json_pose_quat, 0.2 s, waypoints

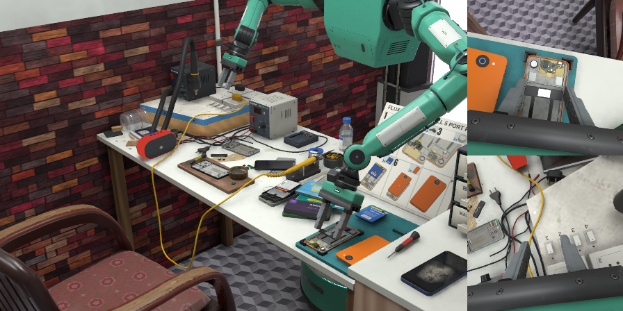R 466 -373 188, 50 4 -87, 8 -100 -1, 45. L 610 550 47, 48 10 -87, 21 -98 0, 57. Base. Camera 1414 1669 872, -39 -83 -40, -89 45 -4
{"right": {"position": [0.466, -0.373, 0.188], "rotation": [0.013, -0.965, -0.036, -0.259], "gripper": 0.045}, "left": {"position": [0.610, 0.550, 0.047], "rotation": [0.025, -0.962, -0.103, -0.252], "gripper": 0.057}, "base": [0.000, 0.000, 0.000]}

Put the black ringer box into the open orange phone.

{"right": {"position": [0.465, -0.373, 0.188], "rotation": [0.013, -0.965, -0.036, -0.260]}, "left": {"position": [0.610, 0.551, 0.046], "rotation": [0.025, -0.961, -0.103, -0.254], "gripper": 0.055}}
